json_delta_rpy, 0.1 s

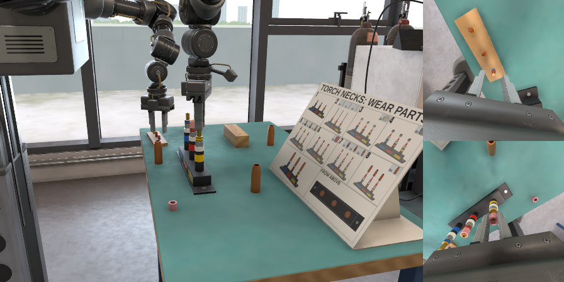R 421 -98 170, 0 0 -100, -38 -93 0, 19. L 343 260 59, 1 0 -100, 85 -53 1, 36. Base. Camera 240 -972 414, 23 92 -31, 97 -24 1

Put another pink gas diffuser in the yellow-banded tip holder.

{"right": {"position": {"x": 0.1, "y": 0.2, "z": -2.1}, "grip": 0.13}}
